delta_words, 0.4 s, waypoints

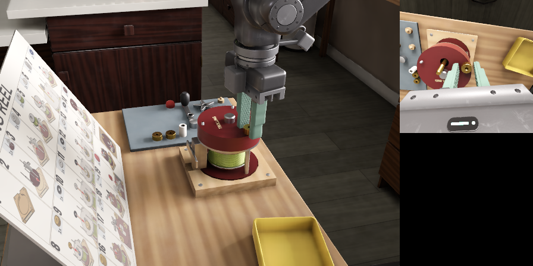R 88 394 654, 0 100 0, 45 0 -90, 29. Camera 515, 0 53 85, 100 -1 0

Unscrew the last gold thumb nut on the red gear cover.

R right 0 close 29
